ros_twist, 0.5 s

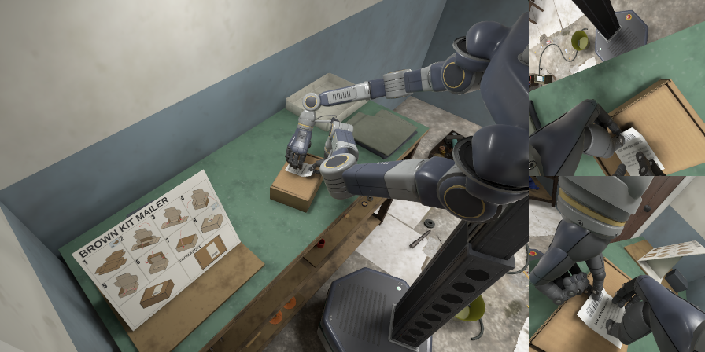R 495 -193 938, 0 0 -100, 5 100 0, 29, tips 15 25 124, 21 69 126, 4 69 125, -12 70 121, -28 72 109. L 442 -182 925, 73 -11 -68, 68 5 73, 0, tips 15 -40 124, 17 -51 125, 7 -44 67, -10 -41 59, -21 -40 53. Base. Camera 294 686 1840, 26 -62 -74, -93 -37 -1

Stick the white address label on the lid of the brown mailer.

right_twist: {linear: {x: -0.016, y: 0.003, z: -0.018}, angular: {x: 0.00, y: 0.00, z: 0.00}}
right_gripper: {position: 0.029}
right_thumb: {thumb_x: 0.000, thumb_y: 0.000, thumb_z: 0.000}
right_index: {index_x: 0.000, index_y: 0.000, index_z: 0.000}
right_middle: {middle_x: 0.000, middle_y: 0.000, middle_z: 0.000}
right_ring: {ring_x: 0.000, ring_y: 0.000, ring_z: 0.000}
right_little: {little_x: 0.000, little_y: 0.000, little_z: 0.000}
left_twist: {linear: {x: -0.007, y: 0.001, z: 0.001}, angular: {x: 0.00, y: 0.00, z: 0.05}}
left_gripper: {position: 0.000}
left_thumb: {thumb_x: 0.000, thumb_y: 0.000, thumb_z: 0.000}
left_index: {index_x: 0.000, index_y: 0.000, index_z: 0.000}
left_middle: {middle_x: 0.000, middle_y: 0.000, middle_z: 0.000}
left_ring: {ring_x: 0.000, ring_y: 0.000, ring_z: 0.000}
left_little: {little_x: 0.000, little_y: 0.000, little_z: 0.000}
cmd_vel: {linear: {x: 0.000, y: 0.000}, angular: {z: 0.000}}
